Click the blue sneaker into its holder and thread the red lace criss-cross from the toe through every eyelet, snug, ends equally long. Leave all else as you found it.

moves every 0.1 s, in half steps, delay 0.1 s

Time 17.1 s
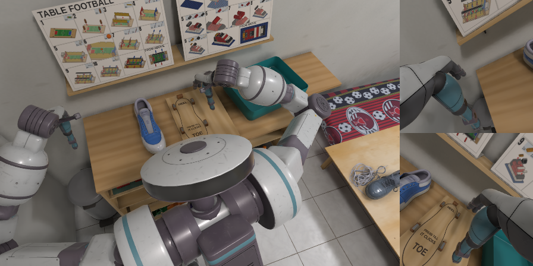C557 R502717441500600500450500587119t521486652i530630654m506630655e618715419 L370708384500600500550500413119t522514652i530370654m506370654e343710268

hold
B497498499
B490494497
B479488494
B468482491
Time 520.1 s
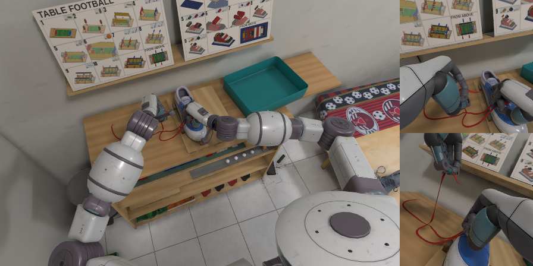C557 R480738425453582532451445567000t530555600i526560654m508555593e635716390 L460711412530589535545519413000t523450633i528436636m509444579e410707270

R518476526
R521478529e520474505
R521476531
R521476529
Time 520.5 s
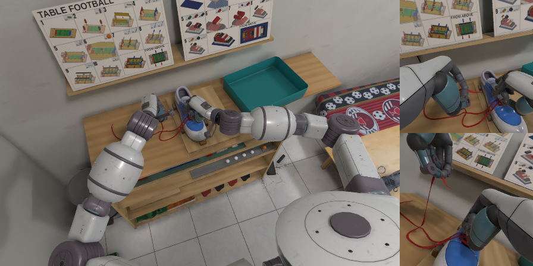C557 R484733430453582532451445567000t530555600i526560654m508555593e638712391 L460711412530589535545519413000t523450633i528436636m509444579e410707270

R520480526
R518482526
R511494523
R504508518
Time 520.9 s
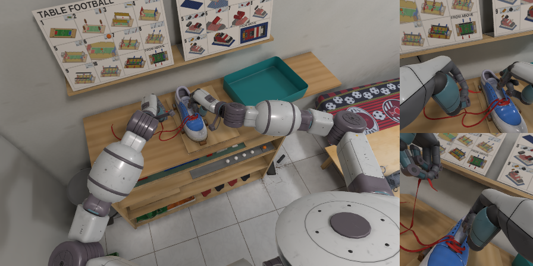C557 R488729436453582532451445567000t530555600i526560654m508555593e642708391 L460711412530589535545519413000t523450633i528436636m509444579e410707270

R496520516
R495522513e494506500
R497514508
R499504502
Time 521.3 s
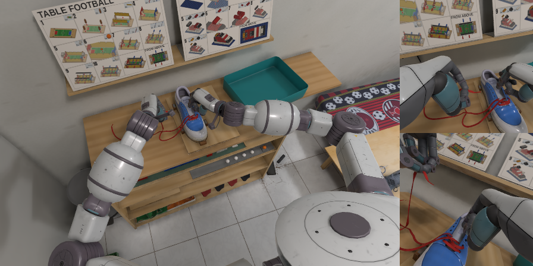C557 R488733439453582532450445567000t530555600i526560654m508555593e641709391 L460711412530589535545519413000t523450633i528436636m509444579e410707270

hold
hold
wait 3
R500498500
hold
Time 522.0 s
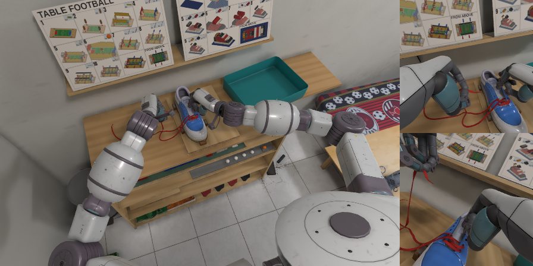C557 R488733439453582532451445567000t530555600i526560654m508555593e641709391 L460711412530589535545519413000t523450633i528436636m509444579e410707270

hold
hold
L519526519495496520500
L538548537488494538500
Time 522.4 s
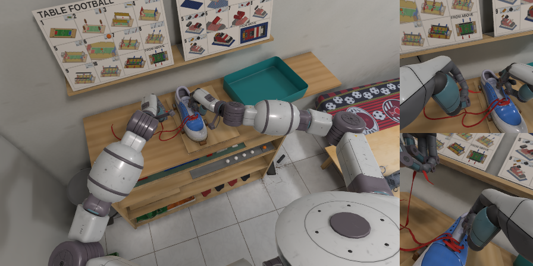C557 R488733439453582532451445567000t530555600i526560654m508555593e641709391 L460711412529589535546519413000t523450633i528436636m509444579e410707270

L550558545484492543500
L545552541487492542500
L535544532490494533500e534498572
L528534523494496523500e527496554
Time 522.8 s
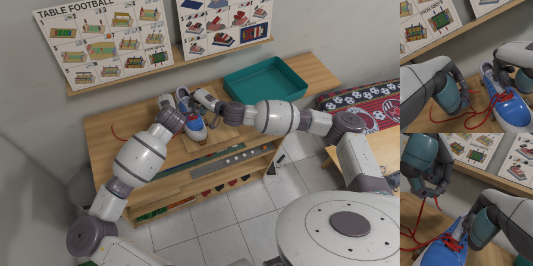C557 R488733439453582532451445567000t530555600i526560654m508555593e641709391 L468723420501596527543524413000t523450633i528436636m509444579e417708286

L523530519495496520500
L522530516494496517500
L513518511
L507506505499500504500
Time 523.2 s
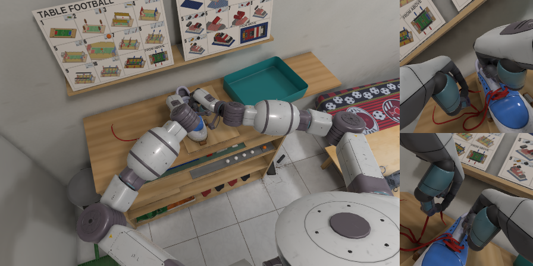C557 R488733439453582532451445567000t530555600i526560654m508555593e641709391 L472730424488597522543525413000t523450633i528436636m509444579e422708296

hold
hold
hold
hold
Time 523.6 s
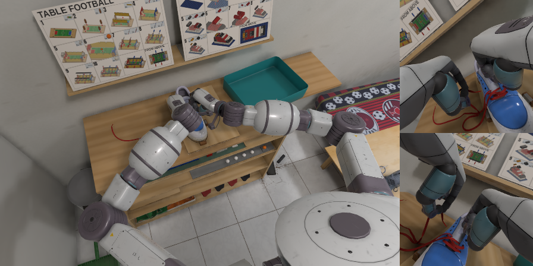C557 R488733439453582532451445567000t530555600i526560654m508555593e641709391 L472730424487597522543526413000t523450633i528436636m509444579e423708297

L498500499
L496500499
hold
hold
hold
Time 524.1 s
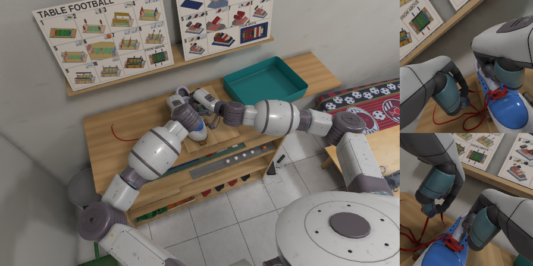C557 R488733439453582532451445567000t530555600i526560654m508555593e641709391 L472730424487597522543526413000t523450633i528436636m509444579e422708297

hold
hold
hold
R499508502 L503504503501496496500
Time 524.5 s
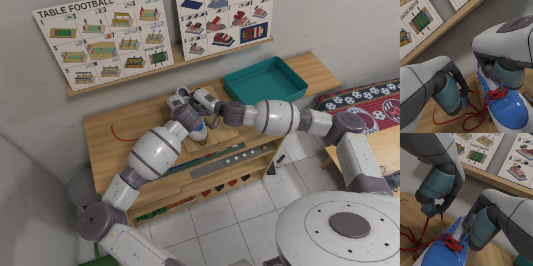C557 R488733439453582532451445567000t530555600i526560654m508555593e641709391 L472730424487597522543526413000t523450633i528436636m509444579e422708297

R497514503 L506510508504492495500
R496520505 L507512511504490495500
R496518505 L505510510502492494500
R499518504 L502506507501494496500
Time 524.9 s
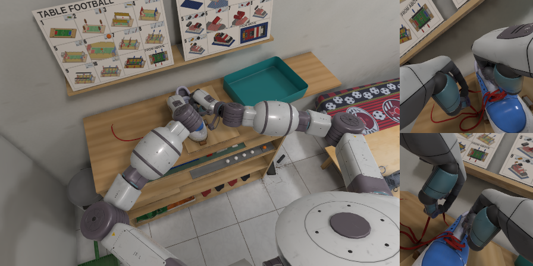C557 R487735440453582532451445567000t530555600i526560654m508555593e641710391 L472731425489597524547526416000t523450633i528436636m509444579e424710298

R499518504
R497518503
R497516503
R497510503
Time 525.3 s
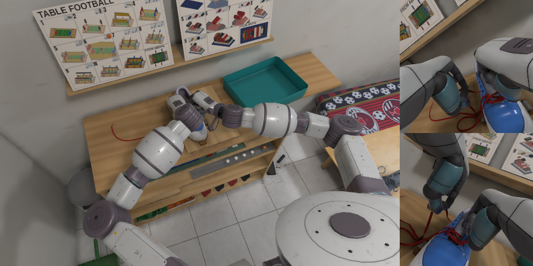C557 R487739440453582532450445567000t530555600i526560654m508555593e640713390 L473732426490597524550526417000t523450633i528436636m509444579e425711299

R499504502
hold
L500502500
Rt499500500
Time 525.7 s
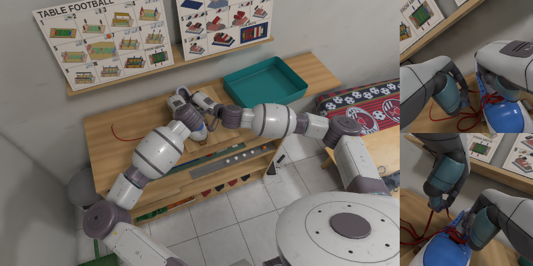C557 R487740441453582532450445567000t530555600i526560654m508555593e640713390 L473732426490597524550526417000t523450633i528436636m509444579e425711299

hold
L499502502
L501502503
hold
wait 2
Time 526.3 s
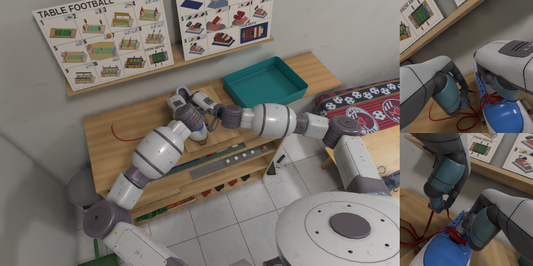C557 R486740440453582532450445567000t529555600i526560654m508555593e640713390 L473732426490597524550526417000t523450633i528436636m509444579e425711299

hold
L503502503
L507504505
L511502504
L512500502
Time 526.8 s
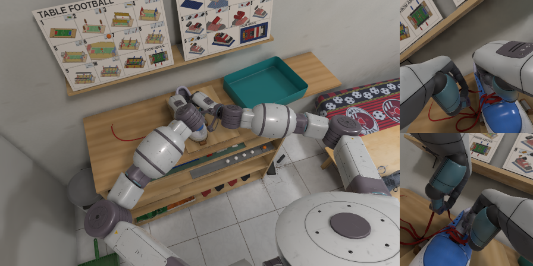C557 R486740441453582532450445567000t529555600i526560654m508555593e640713390 L474732426490597524550526417000t523450633i528436636m509444579e425712300

L515496501
L515498501
L512502502
Rt501500500 L508510503
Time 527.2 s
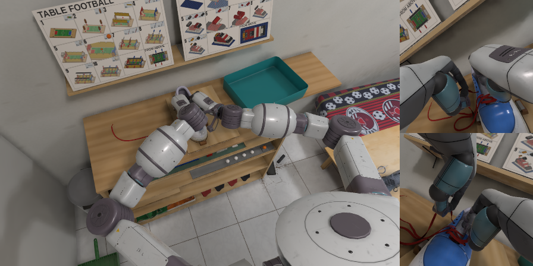C557 R486740441453582532450445567000t529555600i526560654m508555593e640713390 L477732427490597524550526417000t523450633i528436636m509444579e426712301

L504514501e500500500
L504514501
L502508501
hold
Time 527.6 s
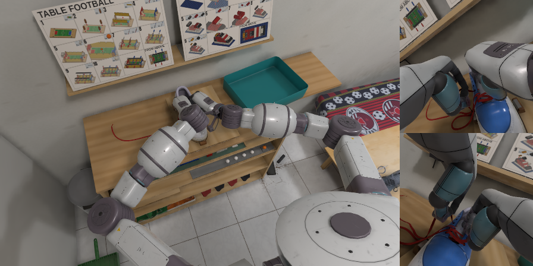C557 R487740441453582532450445567000t530555600i526560654m508555593e640713390 L478734427490597524550526417000t523450633i528436636m509444579e427712302

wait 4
Rt499500500 L497500501
hold
hold
hold
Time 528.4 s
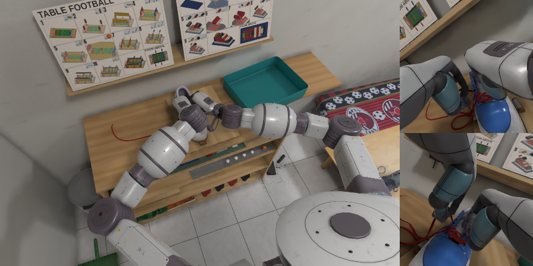C557 R487740441453582532450445567000t530555600i526560654m508555593e640713390 L478734427490597524550526417000t523450633i528436636m509444579e427712302

L494504504509500486500
L492506506518498474500
L489512502520496469500
L494512500520496467500e485536452
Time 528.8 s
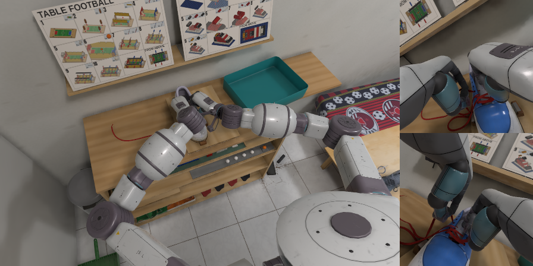C557 R487740441453582532450445567000t529555600i526560654m508555593e640713390 L477735428498596529553526419000t523450633i528436636m509444579e426715298

L494516498520496467500e485536448
Rt501500500 L497514497522496468500e490540450
L499514497519498471500e495538456
L500512500517498476500e498532465
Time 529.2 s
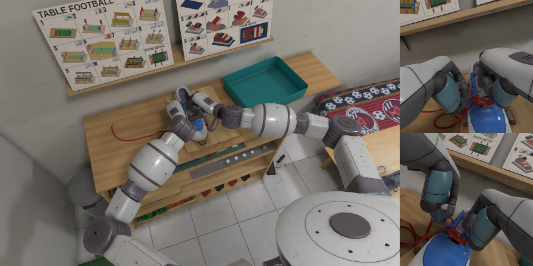C557 R487740441453582532450445567000t529555600i526560654m508555593e640713390 L477737428518588543561524425000t523450633i528436636m509444579e423723288

L499510502514498479500
L500510500513498481500
hold
hold
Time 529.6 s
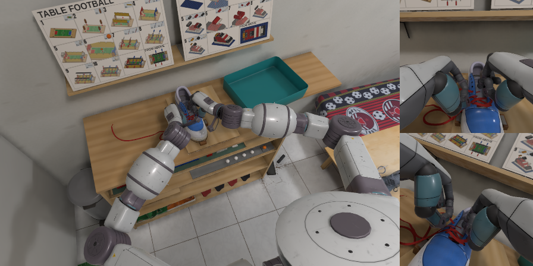C557 R487740441453582532450445567000t530555600i526560654m508555593e640713390 L478738428531579552566522428000t523450633i528436636m509444579e423729282

L499500502501500498500
hold
hold
hold
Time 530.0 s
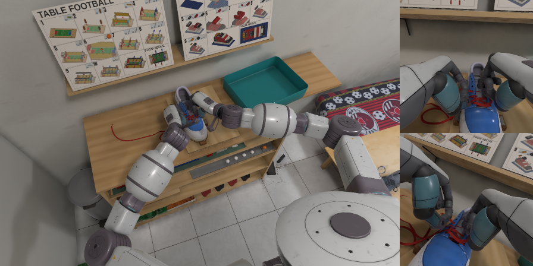C557 R487740441453582532450445567000t530555600i526560654m508555593e640713390 L478739428533578553566521428000t523450633i528436636m509444579e423730281

L501506504501508490500
L500508506504516478500
L499510508503516474500
L501506509503512480500
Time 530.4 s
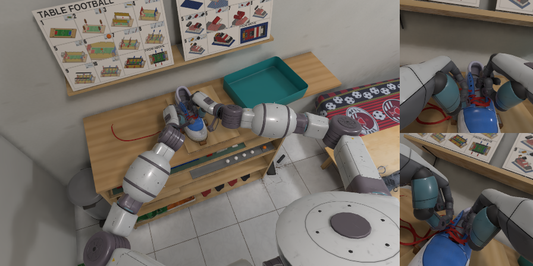C557 R487740441453582532450445567000t530555600i526560654m508555593e640713390 L479739429544574552563516424000t523450633i528436636m509444579e423731279

L502506505502508488500
Rt499500500
hold
hold
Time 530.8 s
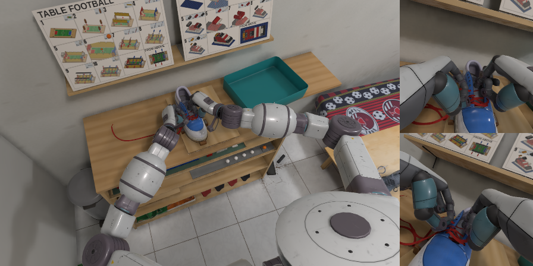C557 R487740441453582532450445567000t530555600i526560654m508555593e640713390 L479740430551569550560512421000t523450633i528436636m509444579e422731278

R501494498e501490503 L499500502
R502484494
R503476492i500499500
R503472491t501500500
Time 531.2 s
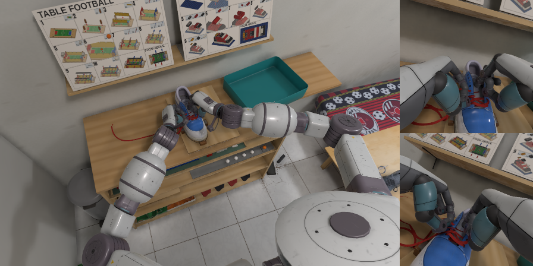C557 R487738440453582532451445567000t529555600i526560654m508555593e640712390 L479740430552569550560512421000t523450633i528436636m509444579e422731278

R506466489i500499500
R508460488
R522460491e522472504
R539466497e539472499
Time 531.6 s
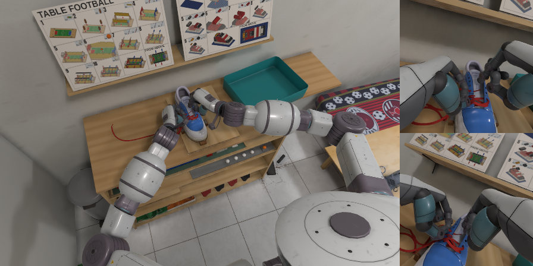C557 R488730438453582532451445567000t530555600i526559653m508555593e642709391 L479740430552569550560512421000t523450633i528436636m509444579e422731278

R560480505e557480491
R568494507501504504500e564498482
R556512499504516518500
R537524486506526532500
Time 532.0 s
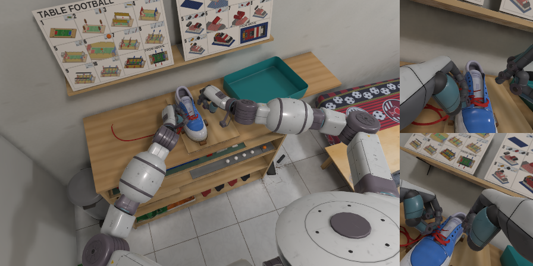C557 R500726438451580534454443568000t530555600i526559653m508555593e652705389 L479740430552569550560512421000t523450633i528436636m509444579e422731278

R523532478507532539500
R516532474508536543500e488626451
R512534472510536544500
R510532472510536544500
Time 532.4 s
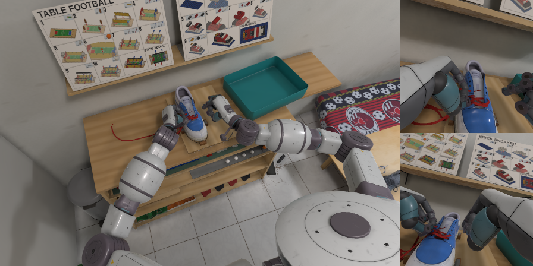C557 R505732434441563550488432572000t530555600i526559653m508555593e655727380 L479740430551569550560512421000t523450633i528436636m509444579e422731278

R510534472510538542500e455614441
R509532474509536539500e449598446
R504522482506524525500
hold
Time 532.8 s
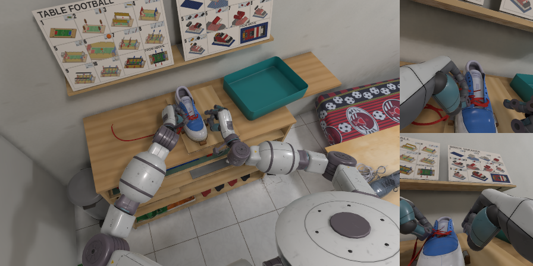C557 R507737429440543567524429567000t530555600i526559653m508555593e648749369 L479740430551569550560512421000t523450633i528436636m509444579e422731278

hold
R500500500502500501500
hold
hold
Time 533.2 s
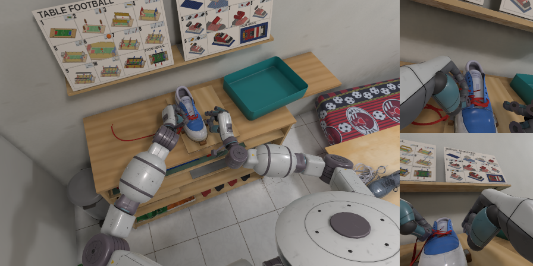C557 R507738429440541569527429565000t530555600i526559653m508555593e646753367 L479740430551569550560512421000t523450633i528436636m509444579e422731278

Li502511493
Lt502494496i501506495m500501503
Lt501502498i499496498m500500507
Lt501507500i498490500m500503510
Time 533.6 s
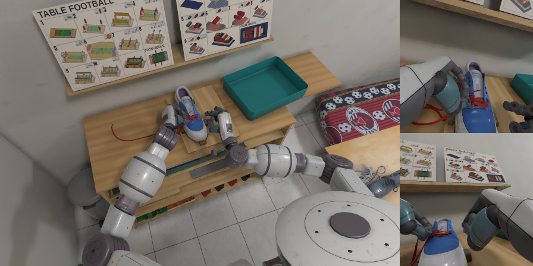C557 R507738429440541569527429565000t530555600i526559653m508555593e646753367 L479740430551569550560512421000t523451633i529435635m509445580e422731278

Lt502508501i498489501m500501510
Lt501507501m500500507
Lt500503500i499497500m500499504
hold
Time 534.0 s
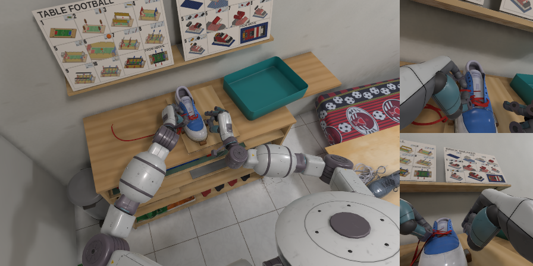C557 R507738429440541569527429565000t530555600i526559653m508555593e646753367 L479740430551569550560512421003t524459633i526424636m509446591e422731278

Lm500500501
Li500501500
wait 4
L500498500
L496490494
L493480489499500504500t500499501i500501500
L495474490495504513500t500499500i500502499
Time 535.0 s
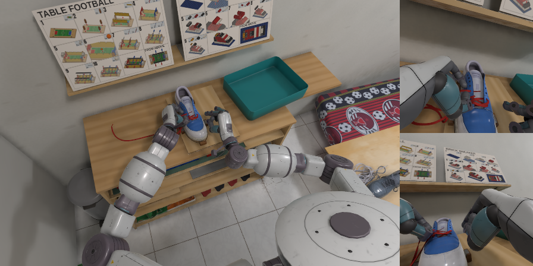C557 R507738429440541569527429565000t530555600i526559653m508555593e646753367 L479739430551569550560512421003t524459633i527425635m509446593e422731277

L502476494489506526500t500499500i500501500e489454526
L506480502483508536500e491446542
L509482505481510542500e499444551
L511484506480512544500e504448554
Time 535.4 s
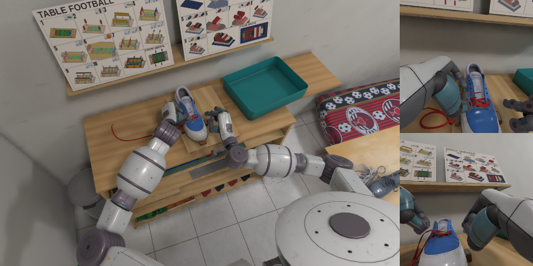C557 R507738429440541569527429565000t530555600i526559653m508555593e646753367 L478735428541580544555516418001t524458633i527426635m509446593e420723281

L511482504482512545500e508448556
L511484504482510545500e513450558
L511484504483510543500e515452554
L508490503488506528500
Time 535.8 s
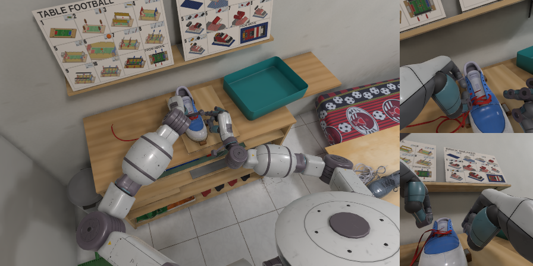C557 R507738429440541569527429565000t530555600i526559653m508555593e646753367 L480733428516594530542521412001t524458633i527426635m509446593e421712293

hold
hold
hold
L515506505498498506500
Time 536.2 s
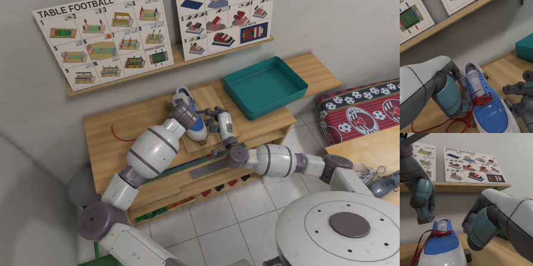C557 R507738429440541569527429565000t530555600i526559653m508555593e646753367 L480732428505597525537521410001t524458633i527426635m509446593e423708297

L529510513497496514500
L539512516498496518500
L535514515498496518500
L523516513498498512500
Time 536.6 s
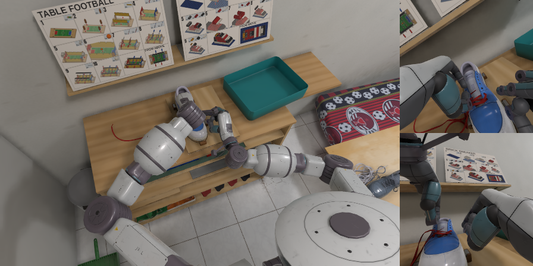C557 R507738429440541569527429565000t530555600i526559653m508555593e646753367 L484733430497597523537523410001t524458633i527426635m509446593e426709303

L509516510500500506500
L500516506
L499514504
L499512504e500498500
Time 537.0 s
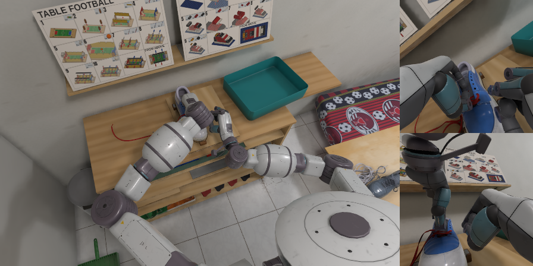C557 R507738429440541569527429565000t530555600i526559653m508555593e646753367 L487737432491597523537524410001t524458633i527426635m509446593e430710307

L499510504
L499508504
L499510502
L499506502
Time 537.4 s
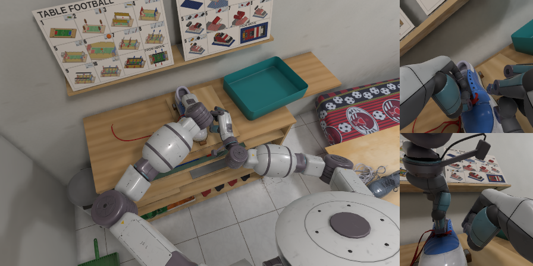C557 R507738429440541569527429565000t530555600i526559653m508555593e646753367 L487739433491597523537524410001t524458633i527426635m509446593e430710307

hold
hold
Lt500497500i501504500
Lt500496500i501505500
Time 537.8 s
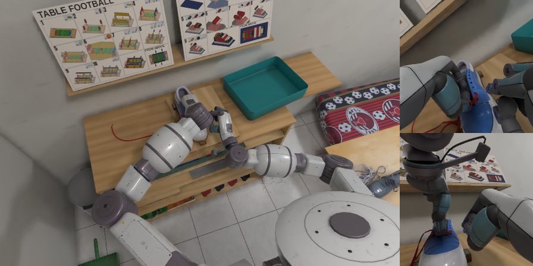C557 R507738429440541569527429565000t530555600i526559653m508555593e646753367 L487739433491597523537524410001t524458633i527426635m509446593e430710307

Lt500496500i501505500
Lt500496500i500505500
Lt500496500i500505500
Li501505499
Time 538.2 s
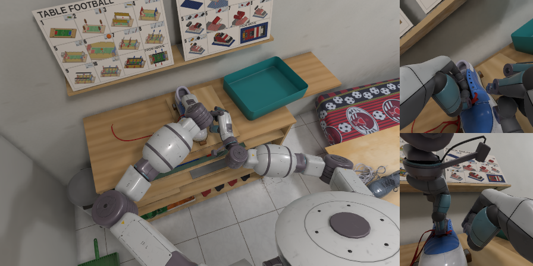C557 R507738429440541569527429565000t530555600i526559653m508555593e646753367 L487739433491597523537524410000t524453633i528432636m509446593e430710307

Lt500496500i501505499
Lt500496500
Lt499495500
Lt500498498i500502498
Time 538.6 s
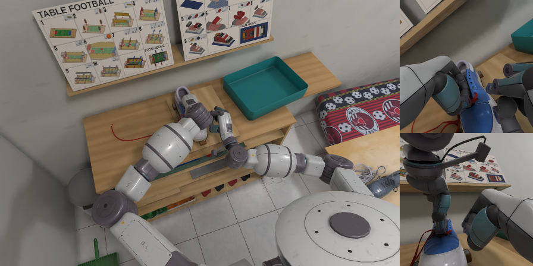C557 R507738429440541569527429565000t530555600i526559653m508555593e646753367 L487739433491597523537524410000t524451634i528435636m509446593e430710307

Lt500496497i501505497m500500498
Lt500494496i501507495m500501496
Li501507496
R511490500494496500500 Lt501491496i502509495m500500496
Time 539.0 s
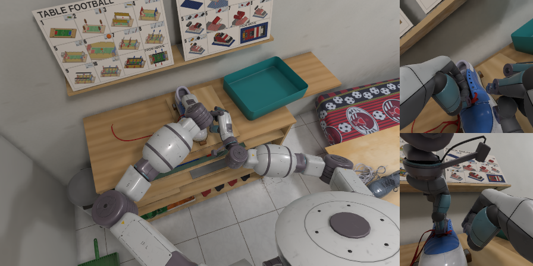C557 R507738429440541569527429565000t530555600i526559653m508555593e646753367 L487739433491597523537524410000t524451634i528435636m509446590e430710307

R528472499487488502500 Lt501490495i502510494m500500496
R543458498480482501500 L501494498m500500496
R546456497478478501500e577440515 L504488495m500500496
R544456497478478501500e577432515 L506482494m500500496
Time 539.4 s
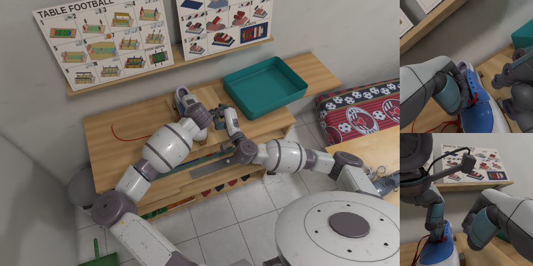C557 R513732429434547559521436574000t530555600i526559653m508555593e654748368 L487739433491597523537524410000t524451634i528435636m509446585e430710307

R543458498479480499500e576430512 L510482497m500500496
R543458498479480499500e574430507 L515478499m500500497
R543460498478478501500e573428503 L522476499m500499497
R545458499478478501500e573426498 L524470498
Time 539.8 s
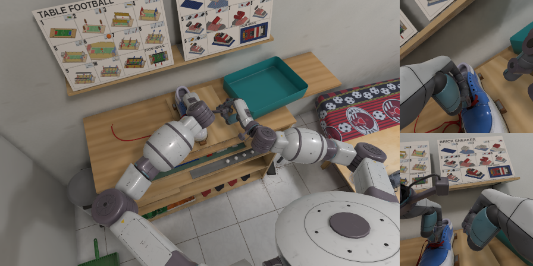C557 R521724427427554541509448585000t530555600i526559653m508555593e669734371 L489735432491597523537524410000t524451634i528435636m509446581e430709308

R545458499480478501500e570422495 L523468495m500498498
R532468499485484501500 L518464492
R515484499 L511464487
L504472489
